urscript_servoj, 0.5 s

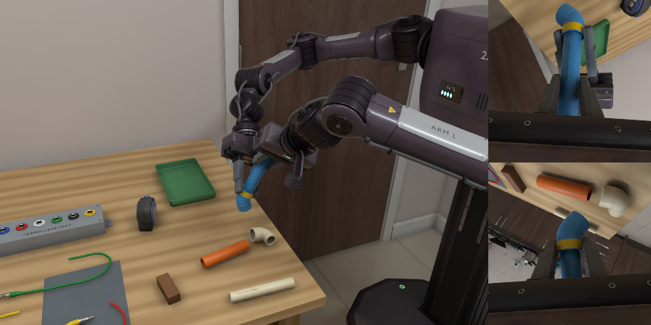R joints 69 56 -75 92 -41 14 24, 610 -133 927, 37 71 -60, -86 3 -50, 31. L joints 72 15 -59 74 -68 1 15, 573 -121 993, 9 -74 -67, 80 -35 49, 24. Torso joints 680. Camera 957 536 1407, -40 -78 -48, -89 46 0
servoj([1.2021, 0.9829, -1.3069, 1.6086, -0.7127, 0.2524, 0.4142]) # right
rq_move(183) # right
servoj([1.2645, 0.2618, -1.0328, 1.2912, -1.1904, 0.0162, 0.2672]) # left
rq_move(200) # left
set_torso([0.680])

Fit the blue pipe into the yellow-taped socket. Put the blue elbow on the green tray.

servoj([1.1581, 1.0351, -1.2690, 1.6986, -0.6550, 0.1961, 0.4987]) # right
rq_move(254) # right
servoj([1.1960, 0.2842, -1.0221, 1.3243, -1.1083, -0.0296, 0.2811]) # left
rq_move(255) # left
